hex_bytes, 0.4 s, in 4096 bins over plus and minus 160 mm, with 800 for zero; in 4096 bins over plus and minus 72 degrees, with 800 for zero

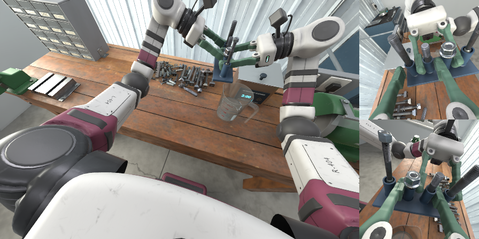R 142 226 357, -91 36 19, 21 0 98, 53. L 139 222 398, 86 47 -18, -21 0 -98, 63. Camera 505, 0 86 51, 100 0 0

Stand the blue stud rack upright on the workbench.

8008008018008008008FF82C7FB8CA8017FD806C4D
